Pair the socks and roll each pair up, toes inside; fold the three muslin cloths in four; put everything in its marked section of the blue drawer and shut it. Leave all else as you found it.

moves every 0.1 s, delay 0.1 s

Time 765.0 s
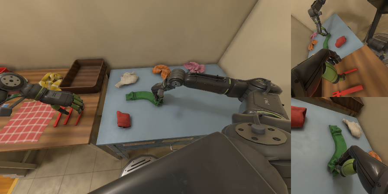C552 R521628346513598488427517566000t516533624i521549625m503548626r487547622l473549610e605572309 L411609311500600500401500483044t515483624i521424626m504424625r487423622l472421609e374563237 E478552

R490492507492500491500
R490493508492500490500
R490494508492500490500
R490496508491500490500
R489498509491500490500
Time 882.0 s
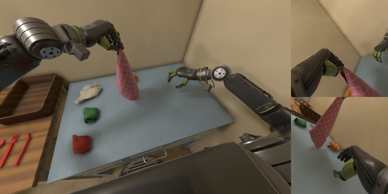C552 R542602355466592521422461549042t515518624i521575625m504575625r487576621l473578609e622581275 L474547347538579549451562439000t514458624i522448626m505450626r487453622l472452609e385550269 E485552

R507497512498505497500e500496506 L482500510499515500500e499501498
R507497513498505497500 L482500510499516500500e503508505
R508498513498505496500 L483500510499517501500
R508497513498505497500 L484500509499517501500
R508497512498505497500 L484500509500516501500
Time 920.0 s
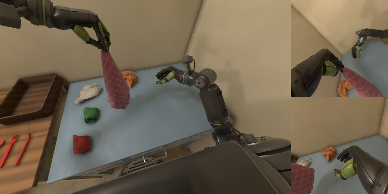C552 R518592352420559504506502600035t514522624i521572626m504572625r488573622l472575609e589615279 L466541335532593519416537459000t509454623i521453625m504447627r488453622l472452609e385536267 E485552

R493500501500491504500 L500499495500516503500
R493500501500492504500 L500498494499516503500
R493499501500492503500 L501499494499516503500
R493499502500491503500 L501499495500516503500
R493500502500491503500 L500499495500516503500
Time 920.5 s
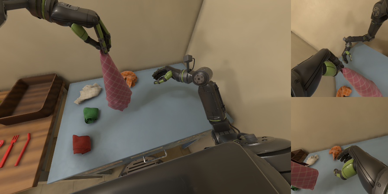C552 R514592353416554490490502599035t514522624i521572626m504572625r488573622l472575609e588614282 L466542332531595508406532487000t509454623i521453625m504447627r488453622l472452609e391537274 E485552

R493500501500492503500 L500499494499516503500
R493500501500492504500 L501499494499517503500
R493500501500491504500 L501499495499517503500e517494512
R493500501499491503500 L501499495499516503500
R493500501499492503500 L501498494500516503500
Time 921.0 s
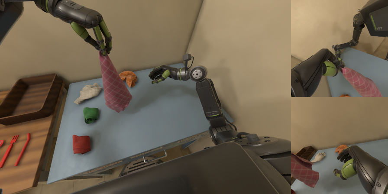C552 R510593354416549477475501597035t514522624i521572626m504572625r488573622l472575609e586614285 L466542330527596499405527513000t509454622i521453625m504447627r488453622l472452609e398536280 E485552

R493500501500492503500 L501498494500516503500
R493499501501492503500 L500499495500514503500
R494499501500493502500 L500499495500512502500
R495499500500495502500 L500499495499510502500
R496499500500496502500 L500499496499508502500
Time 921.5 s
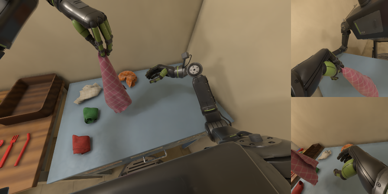C552 R507593354418544464460501592035t514522624i521572626m504572625r488573622l472575609e582613289 L466541327521597492411522539000t509454622i521453625m504447627r488453622l472452609e406534285 E485552

R497499500 L500499497500506501500
R498499499500499500500 L500499497500504501500
R499499499500499500500
hold
hold
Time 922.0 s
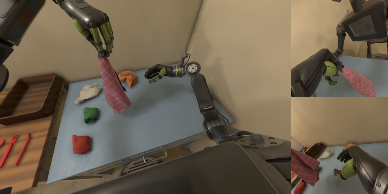C552 R506593354419542460456500590035t514522624i521572626m504572625r488573622l472575609e581612291 L466541326518598489414521547000t509454622i521453625m504447627r488453622l472452609e410533287 E485552

hold
hold
hold
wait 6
R499499498 L499499499501499500500
R499499498500501501500 L500499500501498500500
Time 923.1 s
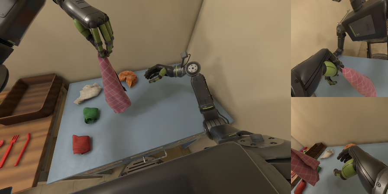C552 R506593354419542460456500590035t514522624i521572626m504572625r488573622l472575609e581612291 L466541326518598489414521547000t509454622i521453625m504447627r488453622l472452609e410533287 E485552

R498499498500503502500 L500499500500497500500
R497499498500504502500 L500499500500495500500
R496499497500504502500 L500499501500493499500
R495498496499505503500 L500499502500492499500
R495499496499506504500 L500499503501490500500e492498495
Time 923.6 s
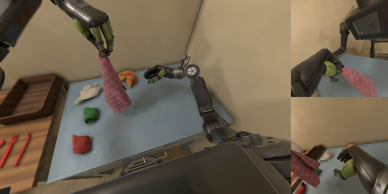C552 R504593354414538466463499593035t514522624i521572626m504572625r488573622l472575609e580615287 L467541328520598491410521537000t509454623i521453625m504447627r488453622l472452609e407534286 E485552

R495499496500507504500 L501499503501489500500
R494499496500507504500 L501499503500489500500
R494499496499507504500 L501499504500489500500
R494499497499507504500 L501499504501488500500
R494498496499507504500 L501499504501488500500
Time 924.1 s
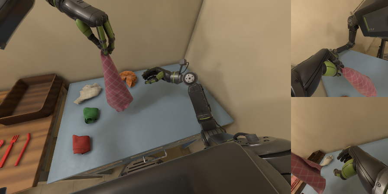C552 R501593353408532476474498597035t514522624i521572626m504572625r488573622l472575609e578619282 L468542331520598496404521519000t509454623i521453625m504447627r488453622l472452609e404534284 E485552

R494498496500508504500 L501499504500488500500
R495499496500508504500 L502499503500489500500
R495499496499507504500 L502499503501489500500e492495492
R494499496499507505500 L501499504501488499500
R494499496499507505500 L501499503500488499500
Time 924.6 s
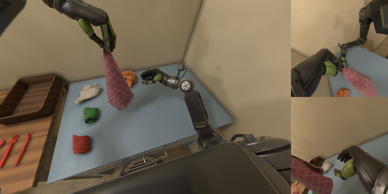C552 R498592352404524489488498599035t514522624i521572626m504572625r488573622l472575609e574623274 L469541333521598501402521498000t510454623i521453625m504447627r488453622l472452609e399532280 E485552

R494499496500507504500 L501499503500488500500
R494499496500507504500 L502498504501489500500
R494499496499507504500 L502498504501489500500
R495499496499507504500e488505487 L502499504500488500500
R495498496500507504500e491504488 L502500504500488500500
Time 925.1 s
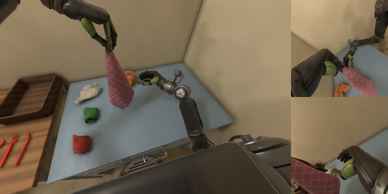C552 R495592351401517502501498600035t514522624i521572626m504572625r488573622l472575609e567627267 L470541336521598505405521477000t510454623i521453625m504447627r488453622l472452609e396531277 E485552

R495499497499507504500e492503488 L502499503501489500500
R495499497499506504500e493502490 L501499503501491500500
R496499497500504503500e495502492 L501499502500493500500
R497499497500503502500e497502495 L502499502500494500500
R499499498500503502500e500501497 L501499501500495500500
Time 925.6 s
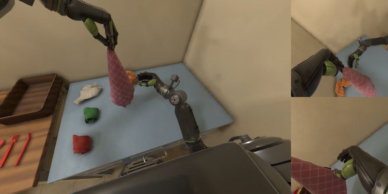C552 R492592350401510512512499599035t514522624i521572626m504572625r488573622l472575609e563629261 L470542339520598509411522461000t510454623i521453625m504447627r488453622l472452609e395529275 E485552

Re502500499 L501499500500497500500
R500499499
hold
hold
hold
hold
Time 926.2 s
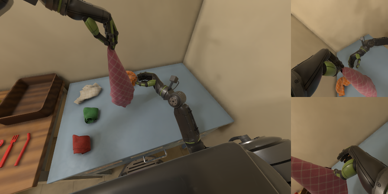C552 R492592350401509514514500599035t514522624i521572626m504572625r488573622l472575609e563629260 L470541339519598510412522458000t510454623i521453625m504447627r488453622l472452609e394528274 E485552

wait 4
L501499499
hold
hold
hold
Re507498504
R499499500500499500500
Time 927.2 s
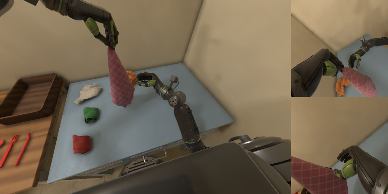C552 R492592350401509514514500599035t514522624i521572626m504572625r488573622l472575609e563629260 L471541339519598510412522458000t510454623i521453625m504447627r488453622l472452609e394528274 E485552

R498499502500497500500
R497499503500495500500
R496499504500494499500
R495499505500493499500
R493499506500491499500
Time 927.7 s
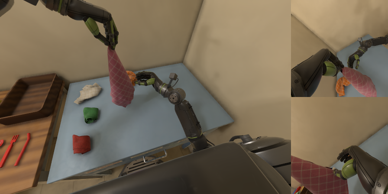C552 R490592352401510506506500600035t514522624i521572626m504572625r488573622l472575609e568627265 L471541339519598510412522458000t510454623i521453625m504447627r488453622l472452609e394528274 E485552

R492499507501490499500
R492499507501489499500
R492499508500489499500
R492499508500490499500
R492499507500490498500
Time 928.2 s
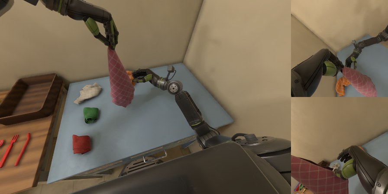C552 R486592355402511487487500599035t514522624i521572626m504572625r488573622l472575609e574622279 L471541339519598510412522458000t510454623i521453625m504447627r488453622l472452609e394528274 E485552

R493499506500491498500
R494499505500492499500e499491517
R495499504500494500500e498492513
R496499503501495500500e497495510
R497499501
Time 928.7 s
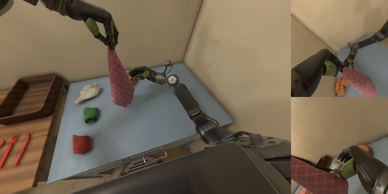C552 R482592358405513472472500596035t514522624i521572626m504572625r488573622l472575609e574617288 L471542339519598510412522458000t510454623i521453625m504447627r488453622l472452609e394529274 E485552

R498499500500498499500
hold
hold
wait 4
R499498498
R497498498
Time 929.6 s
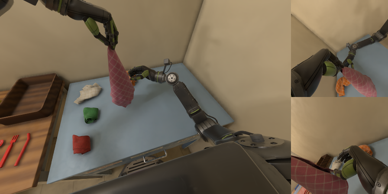C552 R482592359406514470470500595035t514522624i521572626m504572625r488573622l472575609e573615291 L471541339519598510412522458000t510454623i521453625m504447627r488453622l472452609e394528274 E485552

R496498497500501500500
R495498496
R494498495500501501500
R492498495
R491499495500501500500
